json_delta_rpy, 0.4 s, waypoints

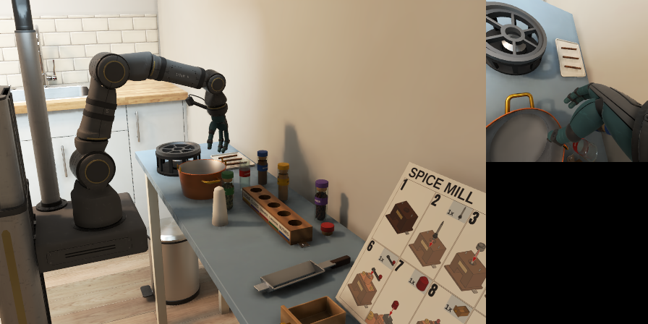R 445 91 125, -31 -23 -92, 73 57 -39, 57, tips 13 5 104, 18 74 105, 3 74 106. Base. Camera -19 -1265 547, 36 88 -31, 92 -38 -1

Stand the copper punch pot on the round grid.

{"arm": {"position": {"x": -1.1, "y": -1.5, "z": -13.0}, "grip": 0.57, "thumb": {"thumb_x": 0.0, "thumb_y": 5.0, "thumb_z": 0.0}, "index": {"index_x": 0.0, "index_y": -4.0, "index_z": 0.0}, "middle": {"middle_x": 0.0, "middle_y": -6.0, "middle_z": 0.0}}, "base": {"forward": 0.0, "left": -0.1, "turn_left": 0.0}}
